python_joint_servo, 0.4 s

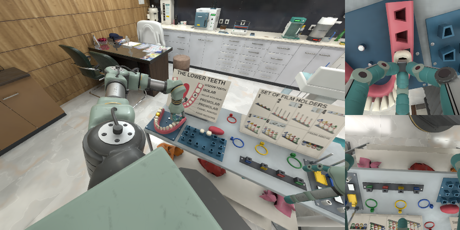R joints 92 33 -81 114 -126 121 130, 436 -120 256, 0 0 -100, 0 100 0, 142, tips 0 -82 147, 71 41 147, -71 41 147. L joints 70 78 -89 106 -125 86 -45, 387 469 74, 0 0 -100, 66 -75 0, 6, tips 0 14 146, 11 -8 146, -5 -3 145. Torso joints 452. Base. Head 54 46. Camera 73 68 647, 40 56 -72, 81 -58 0
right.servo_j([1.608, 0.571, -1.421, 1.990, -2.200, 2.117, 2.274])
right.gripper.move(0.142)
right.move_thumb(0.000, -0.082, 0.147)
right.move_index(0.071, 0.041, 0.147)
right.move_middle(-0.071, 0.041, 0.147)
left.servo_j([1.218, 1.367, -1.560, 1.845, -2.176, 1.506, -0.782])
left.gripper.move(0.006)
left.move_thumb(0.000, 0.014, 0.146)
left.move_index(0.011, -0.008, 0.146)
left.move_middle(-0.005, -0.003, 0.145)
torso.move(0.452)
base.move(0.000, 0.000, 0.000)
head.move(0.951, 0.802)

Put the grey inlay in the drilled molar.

left.servo_j([1.196, 1.356, -1.568, 1.831, -2.175, 1.471, -0.806])
left.gripper.move(0.000)
left.move_thumb(0.000, 0.008, 0.143)
left.move_index(0.004, -0.001, 0.141)
left.move_middle(-0.001, 0.000, 0.143)
